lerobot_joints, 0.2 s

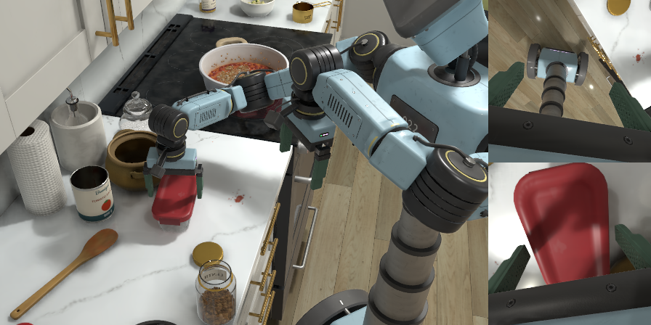R joints 53 40 -44 82 59 -104 -33, 514 -323 76, 0 0 -100, 87 -50 0, 110. L joints 110 13 -82 99 -71 98 -94, 364 -12 333, 5 -3 -100, -4 -100 2, 110. Torso joints 382. Camera 849 681 1007, -36 -69 -63, -89 46 0
{"right_j1.pos": 53.2, "right_j2.pos": 40.1, "right_j3.pos": -44.2, "right_j4.pos": 81.9, "right_j5.pos": 59.1, "right_j6.pos": -103.7, "right_j7.pos": -33.3, "right_grip.pos": 100, "left_j1.pos": 110.3, "left_j2.pos": 13.5, "left_j3.pos": -81.7, "left_j4.pos": 98.9, "left_j5.pos": -71.2, "left_j6.pos": 97.6, "left_j7.pos": -94.0, "left_grip.pos": 100, "t1.pos": 382.2}

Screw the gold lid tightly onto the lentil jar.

{"right_j1.pos": 55.9, "right_j2.pos": 40.1, "right_j3.pos": -45.3, "right_j4.pos": 83.3, "right_j5.pos": 61.1, "right_j6.pos": -105.9, "right_j7.pos": -33.9, "right_grip.pos": 100, "left_j1.pos": 107.4, "left_j2.pos": 17.7, "left_j3.pos": -82.5, "left_j4.pos": 105.0, "left_j5.pos": -79.1, "left_j6.pos": 91.9, "left_j7.pos": -98.0, "left_grip.pos": 100, "t1.pos": 381.9}
